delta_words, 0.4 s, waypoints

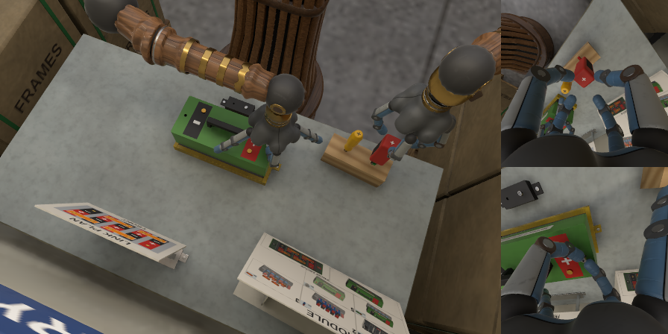R 54 941 367, -7 100 -1, 13 0 -99, 8, tips 0 -14 162, 141 0 162, 0 13 163, -140 0 163. L 361 806 341, 0 100 0, 89 0 -45, 57, tips 0 38 178, 38 0 178, 0 -38 178, -38 0 178. Base. Camera 1897, 0 95 31, 100 0 0

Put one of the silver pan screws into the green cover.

R down 3 tipaway 0 close 1t500500500i501500498m501499500r499500500 L away 1 open 1t500500500i500500500m500500500r500500500 B500500500
